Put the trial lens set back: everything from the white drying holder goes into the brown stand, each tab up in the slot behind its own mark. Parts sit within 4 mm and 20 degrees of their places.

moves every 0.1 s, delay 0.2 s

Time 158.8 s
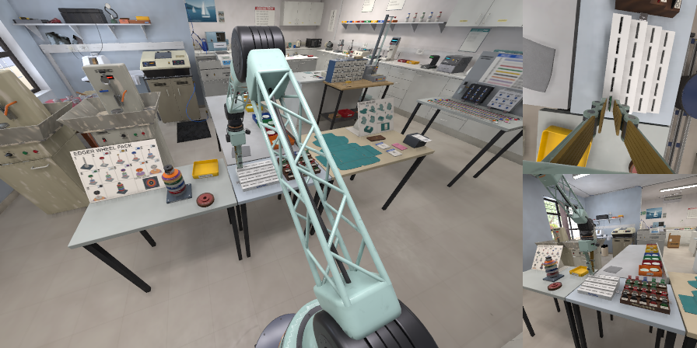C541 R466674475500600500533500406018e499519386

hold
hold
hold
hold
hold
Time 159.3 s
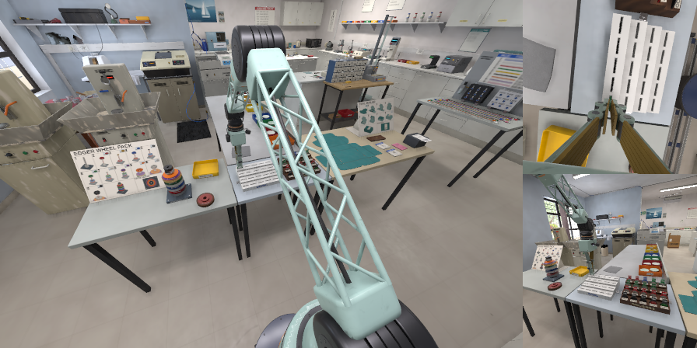C541 R466674475500600500533500406002e499519386

R500499500
R500494500
R500485500
R501473500
R505465501
R515464504
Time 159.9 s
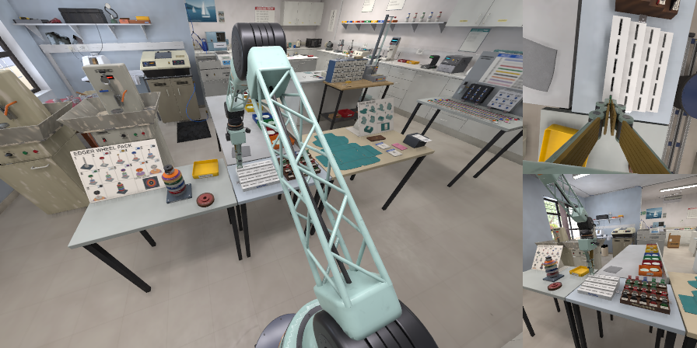C541 R466671475500600500533500406002e499517385

R527470506
R540483510
R549494512
R553501514
R554501514
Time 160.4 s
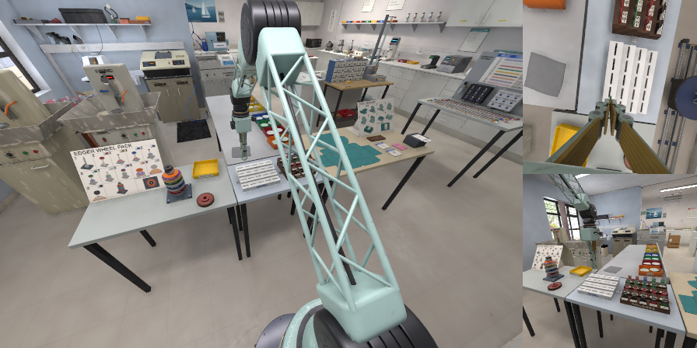C541 R477654478500600501533501406002e508509382

R553501513
R553502513
R553501513
R553501513
R553501513
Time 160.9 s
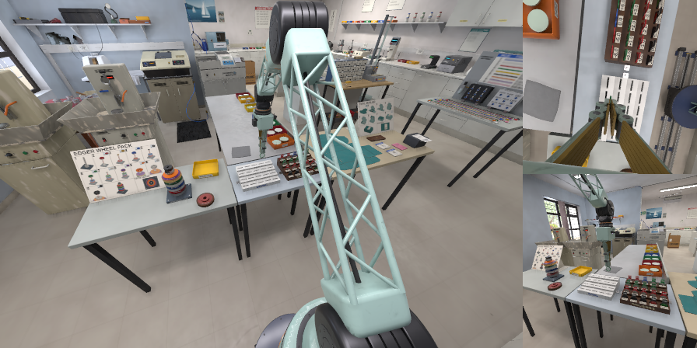C541 R506655485499600500533500406002e524509386

R553501514
R553501513
R552501513
R552501513
R553501514
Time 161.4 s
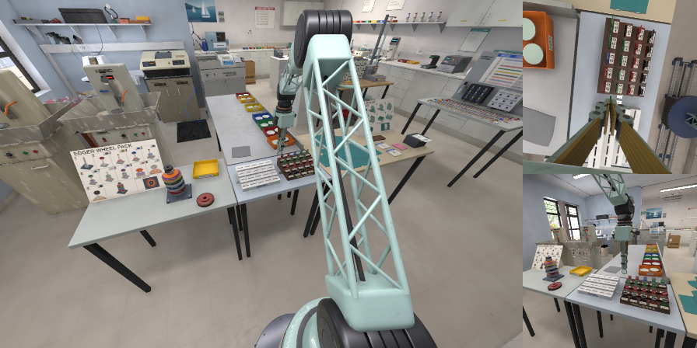C541 R535655493499600499533500406002e541513390

R553501513
R553501513
R553502514
R552504513
R547510512
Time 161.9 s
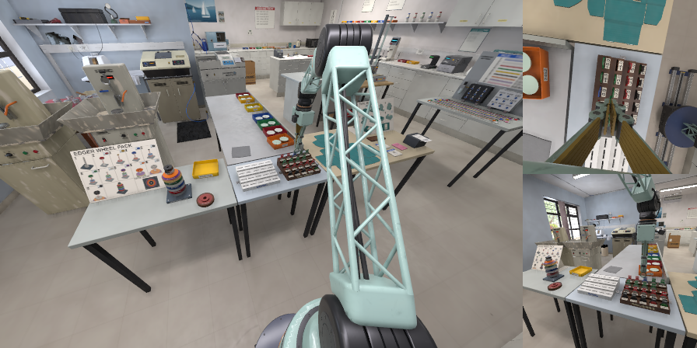C541 R564656500499600499533500406002e557519395

R540519510
R526527507
R513529503
R504523501
R500514500
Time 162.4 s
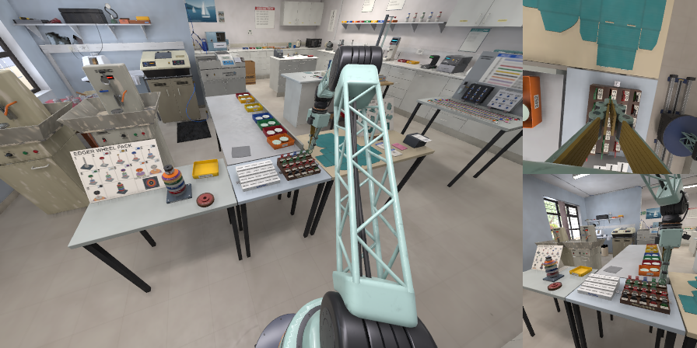C541 R587663506499600499533499406002e571531400

R498505500
hold
hold
R500500501
R500501501
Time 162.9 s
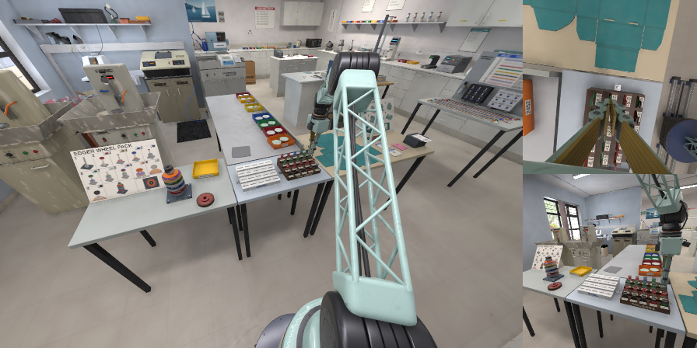C541 R588670506500600500533500406002e571534401

R500504500
R500508500
R500512500
R500513500
R500511500
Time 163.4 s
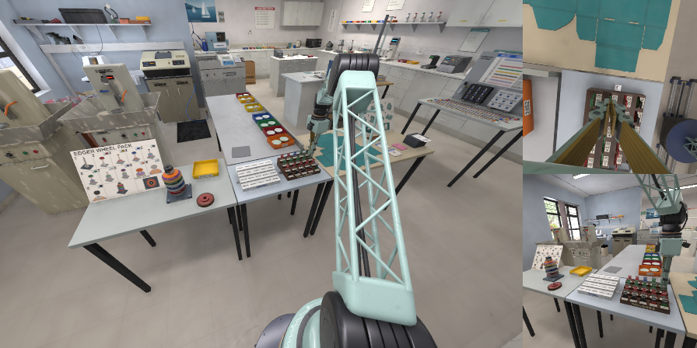C541 R588672506500600500533500406002e571535402

R500508500
R500504500
hold
hold
R500500500500500500512
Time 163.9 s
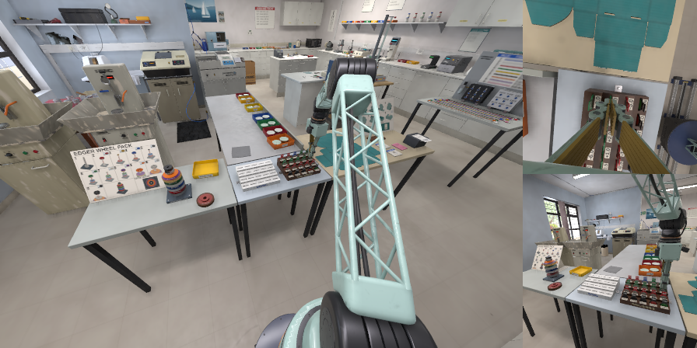C541 R588677506500600500533500406002e571538403

R500499500
hold
R500498500
R500493500
R500484499
R501468498
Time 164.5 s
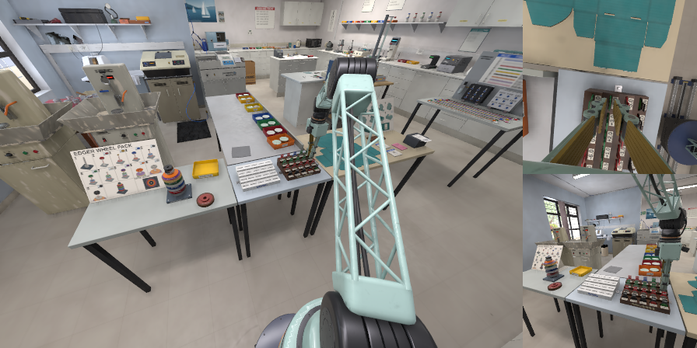C541 R588676506500600500533500406018e571537403

R502455495500500500540
R505449487500500500540
R507451478499500500540
R510455470499500501540
R512458466498500501533
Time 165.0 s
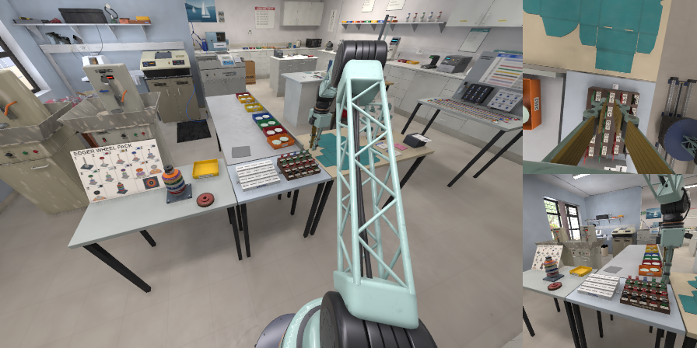C541 R589658503500600501533501406023e571525396

R513464465
R511473469498500500500
R508482477
R505489486
R503497494
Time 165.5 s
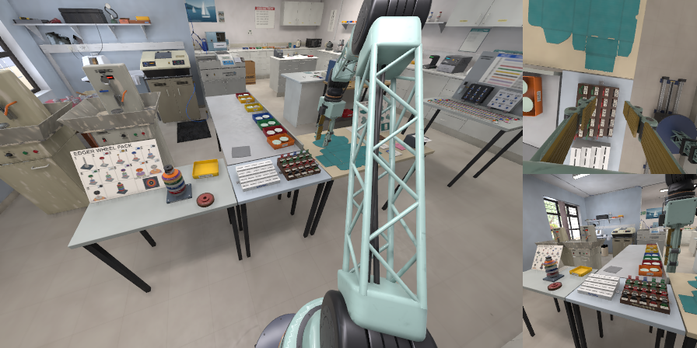C541 R595637486500600502533502406070e573502380

hold
R500501500
hold
hold
hold
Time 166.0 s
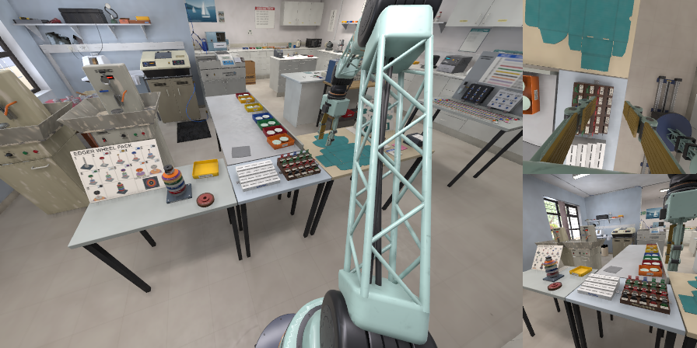C541 R597634483500600501533501406070e574500378

hold
hold
hold
hold
hold
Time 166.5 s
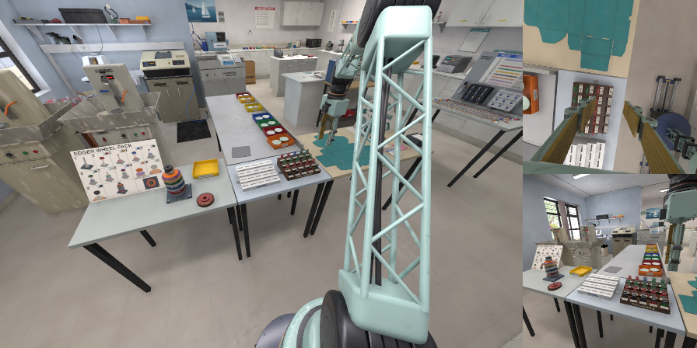C541 R596634483500600500533500406070e574500378

hold
hold
hold
hold
hold
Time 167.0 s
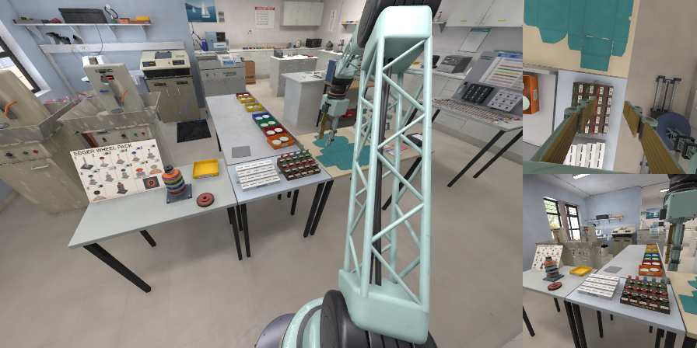C541 R596634483500600500533500406070e574500378

done
